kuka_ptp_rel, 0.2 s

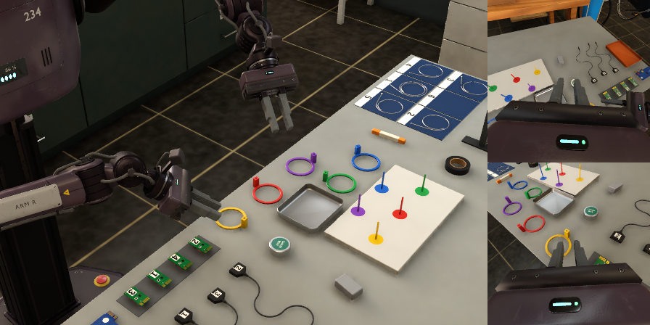R joints 25 12 -76 96 8 -44 -147, 430 201 55, 57 59 -57, 72 -69 0, 20. L joints 40 107 -61 125 -11 5 -94, 491 340 233, 72 -38 -58, -47 -89 0, 20. Torso joints 750. Camera 1226 -531 1028, -55 57 -62, 72 69 -1

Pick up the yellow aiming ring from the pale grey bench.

R: PTP_REL {A1 0.68, A2 -2.34, A3 0.12, A4 -5.30, A5 -1.20, A6 3.00, A7 0.66}
